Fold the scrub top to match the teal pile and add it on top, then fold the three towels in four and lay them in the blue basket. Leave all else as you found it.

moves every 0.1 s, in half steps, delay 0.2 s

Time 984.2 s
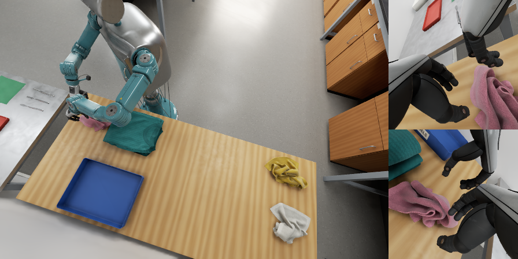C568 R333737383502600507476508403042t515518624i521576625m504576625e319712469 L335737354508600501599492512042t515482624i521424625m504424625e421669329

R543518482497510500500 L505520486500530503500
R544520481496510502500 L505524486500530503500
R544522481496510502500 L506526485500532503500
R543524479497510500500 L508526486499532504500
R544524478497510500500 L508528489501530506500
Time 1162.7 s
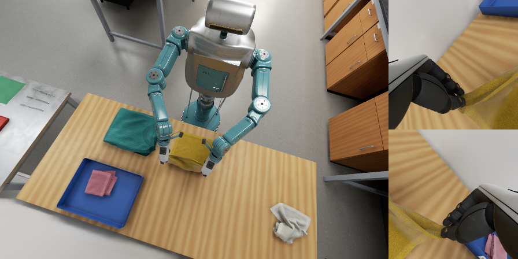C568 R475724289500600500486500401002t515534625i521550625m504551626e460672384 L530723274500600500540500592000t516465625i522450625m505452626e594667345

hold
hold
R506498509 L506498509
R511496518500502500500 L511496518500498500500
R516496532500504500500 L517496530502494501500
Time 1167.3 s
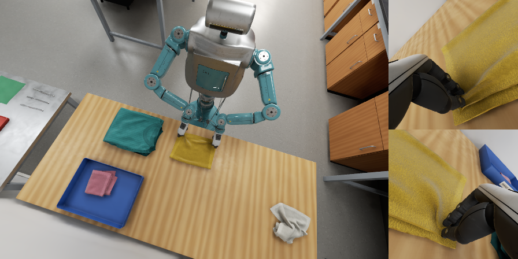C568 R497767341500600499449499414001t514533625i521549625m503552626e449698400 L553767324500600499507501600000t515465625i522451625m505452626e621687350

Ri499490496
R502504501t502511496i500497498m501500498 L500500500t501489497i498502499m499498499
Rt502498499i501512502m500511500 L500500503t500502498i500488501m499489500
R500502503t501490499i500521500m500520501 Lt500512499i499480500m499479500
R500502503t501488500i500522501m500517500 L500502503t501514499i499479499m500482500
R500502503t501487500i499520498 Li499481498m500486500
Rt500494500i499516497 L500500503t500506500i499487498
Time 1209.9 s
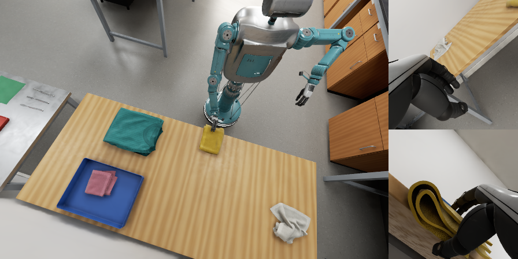C568 R554773352473519406495402482068t516505625i521589625m504589626e553730440 L701725396495598483527517595029t515475624i521431625m504431625e754662482

R501494508
R503494510
R502492511
R503492510
R503492510
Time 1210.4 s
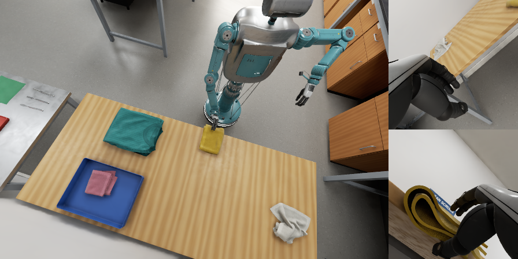C568 R555772354473519406495402481068t516505625i521589625m504589626e548731443 L701725396495598483527517595029t515475624i521431625m504431625e754662482

R503490510
R501488508
R501492506
R500494503
hold
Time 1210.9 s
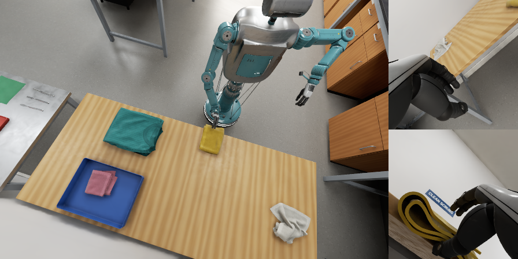C568 R555769357473519406495402481068t516505625i521589625m504589626e542732446 L701725396495598483527517595029t515475624i521431625m504431625e754662482

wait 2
Rt500505500i500494500m500494500
Rt500510500i500488500m500489500
Rt499511500i500488500m500488500
Rt499511500i500488500m500488500
Rt500510500i500488500m500487500
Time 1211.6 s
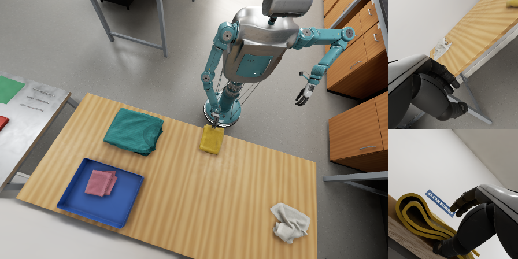C568 R555768357473519406495402482060t516509625i521584625m504584626e541731447 L701725396495598483527517595029t515475624i521431625m504431625e754662482

Rt500509500i500488500m500487500
Rt500510500i500488500m500487500
Rt500511500i500488500m500488500
Rt500511500i500495500m500494500
Ri500497500
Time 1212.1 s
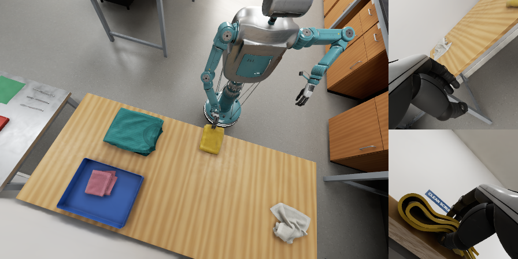C568 R555768357473519406495402482026t515524625i521565626m504565626e541731447 L701725396495598483527517595029t515475624i521431625m504431625e754662482

Rt500505499i500496499m500496499
Rt501508497i500491498m500493498
Rt501510496i499489497m500492497
hold
R500502500
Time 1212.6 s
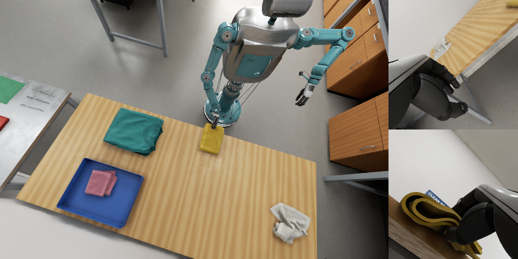C568 R555768357473519406495402482009t515533625i521558626m504557626e541731447 L701725396495598483527517595029t515475624i521431625m504431625e754662482

hold
R500502497
hold
R498504499
hold
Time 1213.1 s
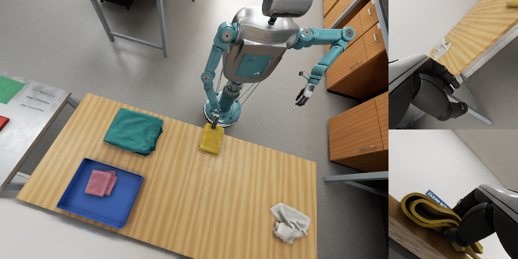C568 R555769357473519406495402482008t515532624i521555625m504555625e542731447 L701725396495598483527517595029t515475624i521431625m504431625e754662482

hold
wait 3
R500500497
hold
R498502499
hold
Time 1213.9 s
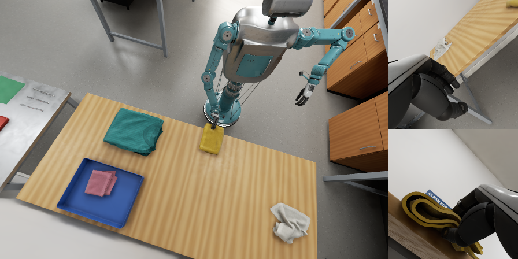C568 R555769357473519406495402482008t515532624i521555625m504555625e542731446 L701725396495598483527517595029t515475624i521431625m504431625e754662482

R500500500
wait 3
R498502499
R500502497
R500502497
R500502497
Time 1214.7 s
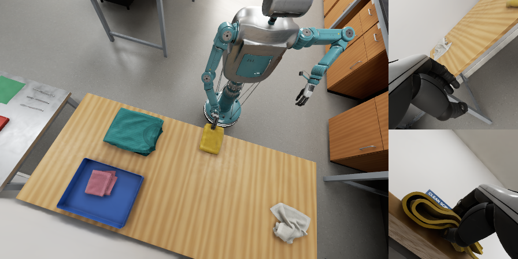C568 R555769357473519406495402482008t515532624i521555625m504555625e542731446 L701725396495598483527517595029t515475624i521431625m504431625e754662482

R500504497
R500504497
R500502497
R500502497
R500502497
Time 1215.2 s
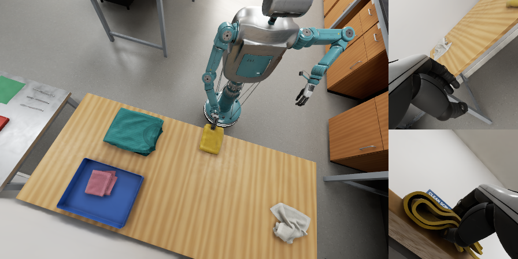C568 R555770356473519405495402482008t515532624i520555625m504555625e544731445 L701725396495598483527517595029t515475624i521431625m504431625e754662482

R500502497
hold
L498500499
hold
hold
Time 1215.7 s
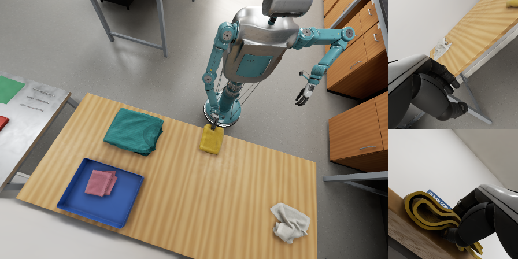C568 R555770356473519405495402482008t515532624i520555625m504555625e544731445 L701725396495598483527517595029t515475624i521431625m504431625e754662482

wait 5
R498492496506500499500
R498482496510500497500
R498470496514500495500
R496460495519500494500
R498456493522500494500
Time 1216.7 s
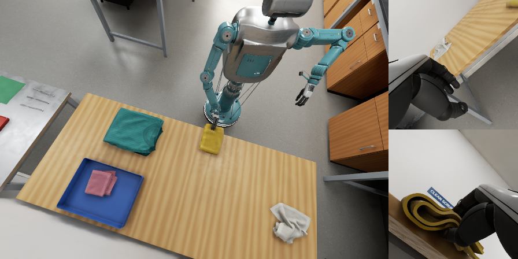C568 R554768355473524407494403477008t515532624i520555625m504555625e540731447 L701725396495598483527517595029t515475624i521431625m504431625e754662482

R498458493522498494500
R499460492519498494500
R497462490519500494500
R498464489519500494500m501496499
R497464488519498494500
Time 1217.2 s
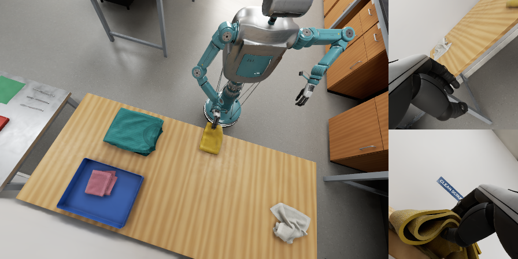C568 R554758353476544413488410458008t515532624i520555625m504555625e524727453 L701725396495598483527517595029t515475624i521431625m504431625e754662482

R497464488521500495500
R497466488522500494500
R498468486520500493500
R495466486520500493500t501511497
R495466486522500494500i500495498e479478477
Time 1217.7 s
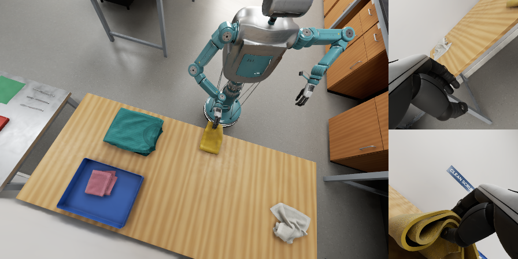C568 R553749350479561424483421441008t515531624i520554625m504554625e518723453 L701725396495598483527517595029t515475624i521431625m504431625e754662482

R496466485521500495500
R496466485521500495500
R495464484522500494500
R495462484522500494500
R495464484522500494500
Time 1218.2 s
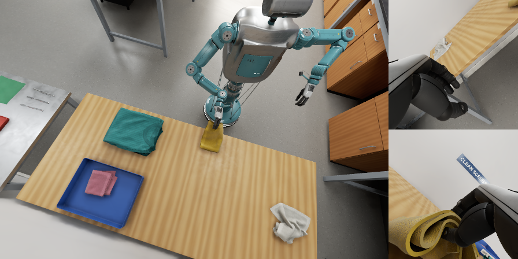C568 R552740347482576437480435427008t515531624i521554625m504554625e513718447 L701725396495598483527517595029t515475624i521431625m504431625e754662482

R494462481522500494500
R493462480522500494500
R493462480520500493500
R492462481522500494500
R493460482522500494500i500496499e500466460
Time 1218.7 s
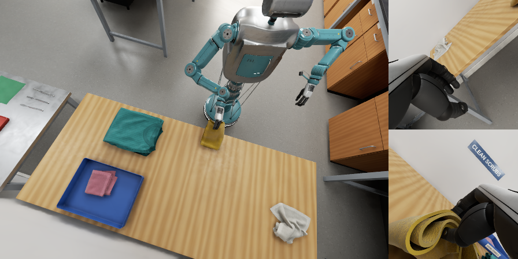C568 R551731343487588454476452415008t515531624i521554625m504554625e511712439 L701725396495598483527517595029t515475624i521431625m504431625e754662482

R493460482522500494500t501511497
R492460484519500494500
R492458487516502495500
R491456488514504495500
R491456488512506497500t501510498
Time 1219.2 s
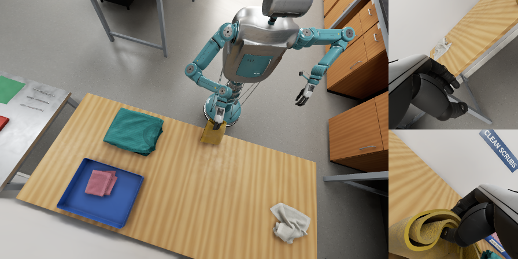C568 R549720339492596472474470408008t515531624i521554625m504554625e512703429 L701725396495598483527517595029t515475624i521431625m504431625e754662482

R490458490510506497500
R489458492510506497500
R488458493510506497500
R489458494510506497500t501509498i500496499
R491466496507506498500i500497499
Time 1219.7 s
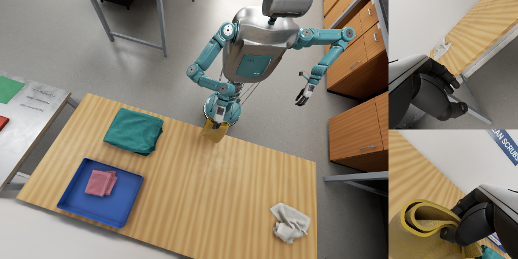C568 R546709336494598482469481407008t515531625i521554625m504554625e514697421 L701725396495598483527517595029t515475624i521431625m504431625e754662482

R492476497506504499500t500508498
R496488499t500507498
R497496500i499498500m500498500
hold
Rt500507499
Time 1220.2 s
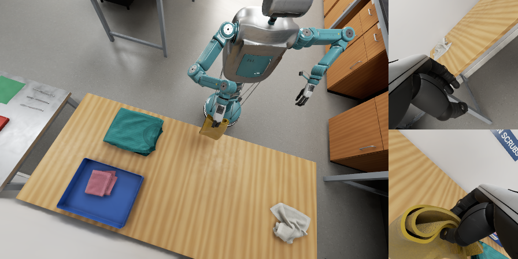C568 R544702336495599487465487407009t515530625i521554625m504554625e516692417 L701725396495598483527517595029t515475624i521431625m504431625e754662482

hold
Rt500506499i500498499
hold
hold
hold
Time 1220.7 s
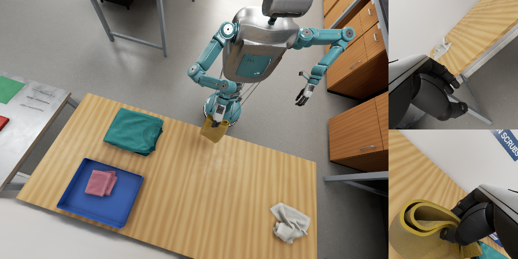C568 R544702336495599487465486407009t515530625i521555626m504554626e516692417 L701725396495598483527517595029t515475624i521431625m504431625e754662482

hold
hold
hold
Rt500505499
hold
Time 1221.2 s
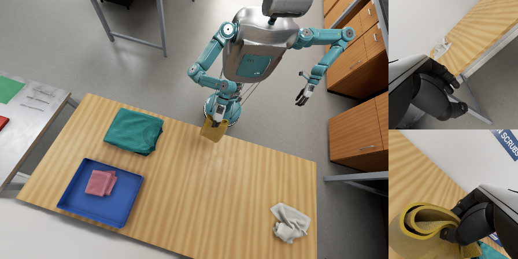C568 R544702336495599487465486407009t515530625i521555626m504554626e516692417 L701725396495598483527517595029t515475624i521431625m504431625e754662482

hold
hold
hold
hold
hold
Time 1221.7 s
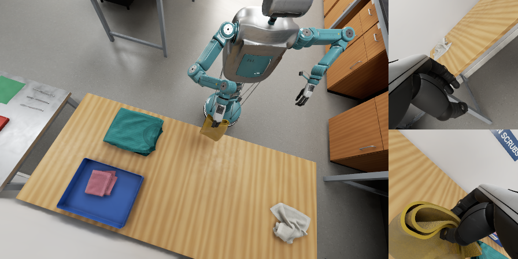C568 R544702336495599487465486407009t515530625i521555626m504554626e516692417 L701725396495598483527517595029t515475624i521431625m504431625e754662482

hold
hold
hold
hold
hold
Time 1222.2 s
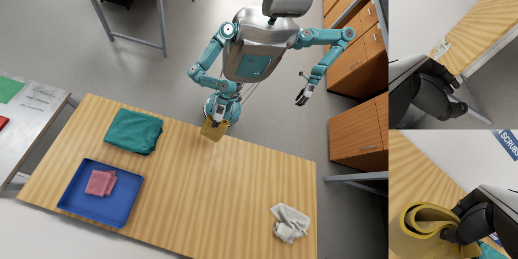C568 R544702336495599487465486407009t515530625i521555626m504554626e516692417 L701725396495598483527517595029t515475624i521431625m504431625e754662482

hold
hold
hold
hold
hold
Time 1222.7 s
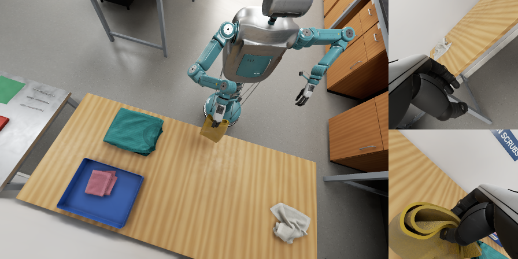C568 R544702336495599487465486407009t515530625i521555626m504554626e516692417 L701725396495598483527517595029t515475624i521431625m504431625e754662482

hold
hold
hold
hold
B500497502
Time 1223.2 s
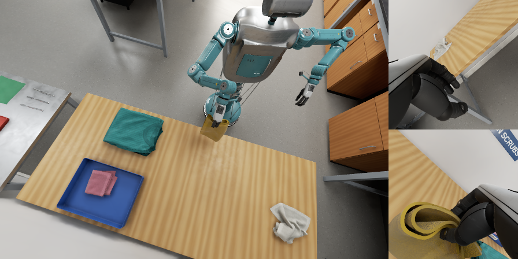C568 R544702336495599487465486407009t515530625i521555626m504554626e516692417 L701725396495598483527517595029t515475624i521431625m504431625e754662482

B500491505
B501484510
B501478515
R498500499 B501471519
B501465523
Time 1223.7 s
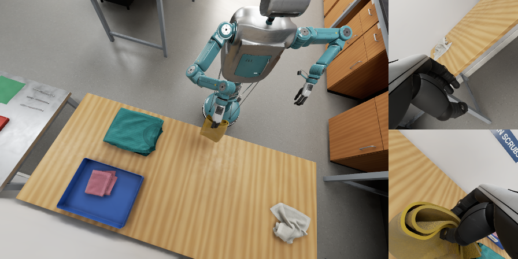C568 R543702334495599487467486406009t515530625i521555626m504554626e514692415 L698725397495598483525517595029t515475624i521431625m504431625e750662484

B501459526
B502453530
B503449533
B503445536
B503440539
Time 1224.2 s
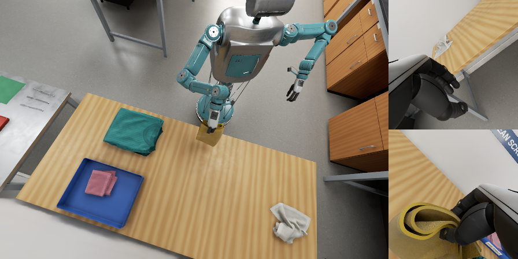C568 R536702326496599487477486404009t515530625i521555626m504554626e500692404 L684725405497598483515518597029t515475624i521431625m504431625e729662495

B503437542
B504435543
B504433544
B504431545
B504430546
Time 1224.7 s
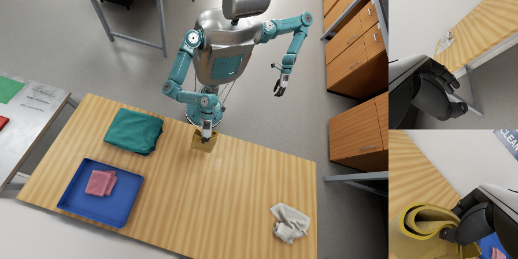C568 R527702312499599486493486401009t516530625i521555626m504554626e480692384 L661725413500598482499518598029t515475624i521431625m504431625e692662510

B504430545
B504431545
B504433544
B504435543
B503437541
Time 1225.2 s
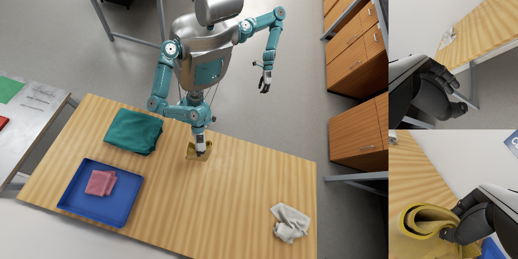C568 R520702295501599487510486401009t516530625i521555626m504554626e461692357 L634725418503598483482518597029t515475624i521431625m504431625e647662518

B503440539
B503444536
B502449534
B502454530
B502460527
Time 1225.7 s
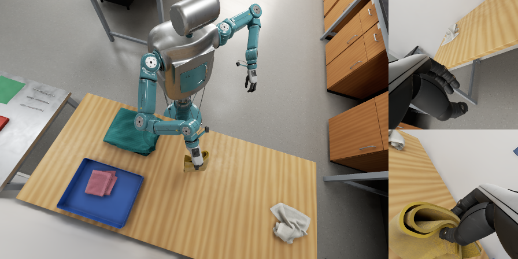C568 R517702279503599487525486404009t516530625i521555626m504554626e448692331 L610725418506598483467518593029t515475624i521431625m504431625e607662519

B501465523
B501471519
B501478514
B500485510
B500491506
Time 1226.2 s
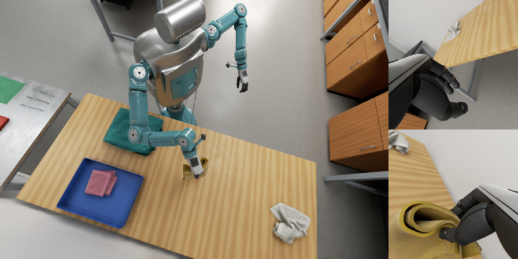C568 R516702269504599487534486407009t516530625i521555626m504554626e443692314 L596725417507598484459518589029t515475624i521431625m504431625e582662517

hold
hold
hold
hold
hold
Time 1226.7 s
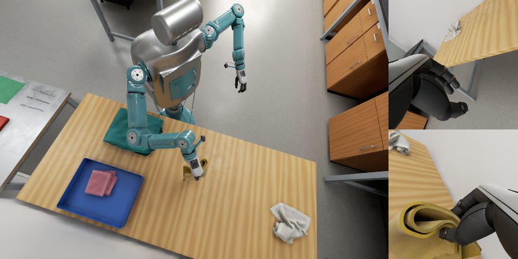C568 R516702268505599487535486407009t516530625i521555626m504554626e442692310 L594725417507598484457517589029t515475624i521431625m504431625e577662516

hold
hold
hold
hold
R488498493500502500500
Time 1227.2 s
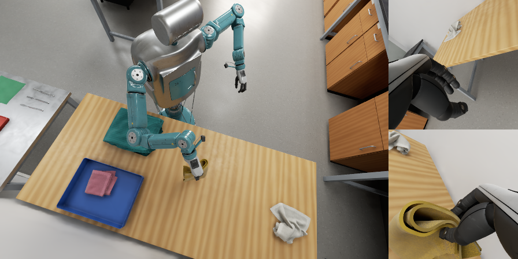C568 R516702268505599487535486407009t516530625i521555626m504554626e442692310 L594725417507598484457517589029t515475624i521431625m504431625e577662516

R474498488500504500500
R457498481500506500500
R446498475498506499500
R441498471498506499500
R441498471500508500500
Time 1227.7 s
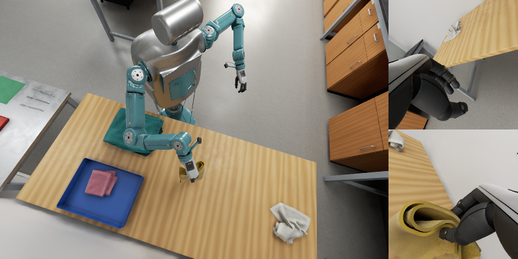C568 R509702265504599487532486406009t516530625i521555626m504554626e438692310 L594725417507598484457517589029t515475624i521431625m504431625e577662516

R443498473499508502500
R442498474499508502500
R440498473498508499500
R440498473498508499500
R440498473500508500500
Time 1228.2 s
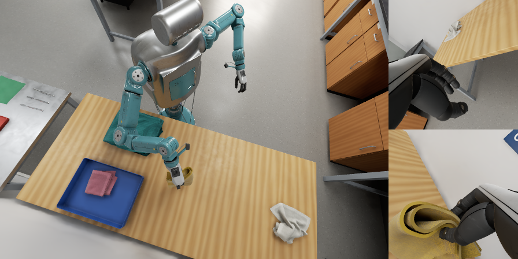C568 R493701257503599485525485404009t516530625i521555626m504554626e426691310 L594725417507598484457517589029t515475624i521431625m504431625e577662516

R443498473500508500500
R443498473499508502500e455484507
R442498474497508500500
R439498475498508499500
R440498473500508500500
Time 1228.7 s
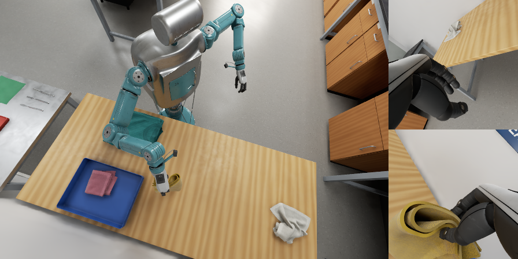C568 R478701250502599484518484403009t516530625i521555626m504554626e414688312 L594725417507598484457517589029t515475624i521431625m504431625e577662516

R440500473500508500500
R442500474498508499500
R442498474497508500500
R441498476499508502500
R441500476500510500500
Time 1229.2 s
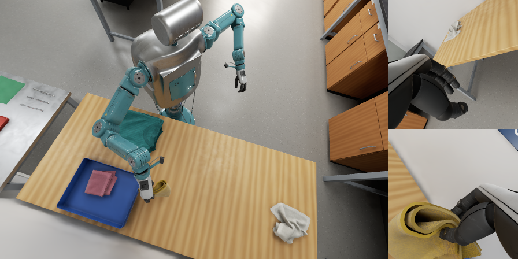C568 R461701243502599483511483402009t515530625i521555626m504554626e403684315 L594725417507598484457517589029t515475624i521431625m504431625e577662516

R440500473498510499500
R440500473497510500500
R441500476499512502500
R441500476500512500500
R441500476498512499500
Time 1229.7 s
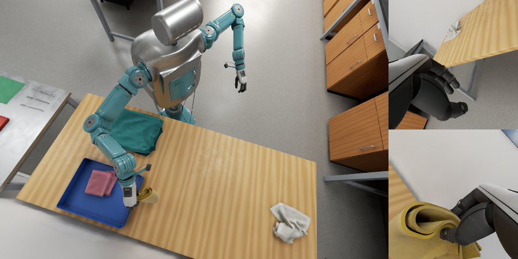C568 R445701236500598482502482402009t515530625i521555626m504554626e396680318 L594725417507598484457517589029t515475624i521431625m504431625e577662516

R441500476497512500500
R441500476499512502500
R441502476499510502500
R439502478497510500500
R439502478497512500500
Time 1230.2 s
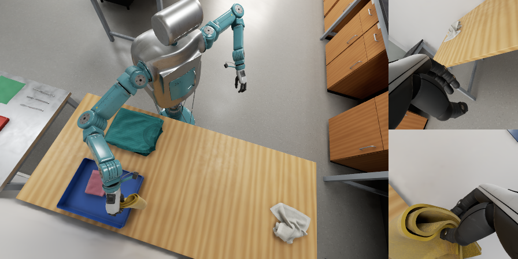C568 R429701229498598481491481402009t514530625i521555626m504554626e391676321 L594725417507598484457517589029t515475624i521431625m504431625e577662516

R441500476498512499500
R441502476500512500500
R439500478499512502500
R439502478499512502500
R442502477497512500500
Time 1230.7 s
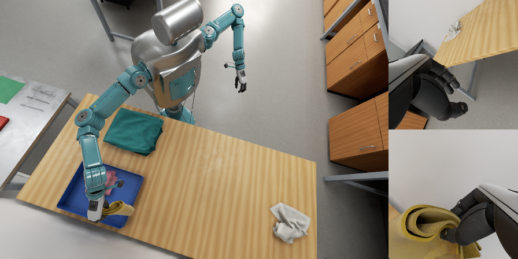C568 R412702223496598481481480404009t514530625i521555626m504554626e389673322 L594725417507598484457517589029t515475624i521431625m504431625e577662516

R454502481497508500500
R467500488499506502500
R482500494
hold
hold
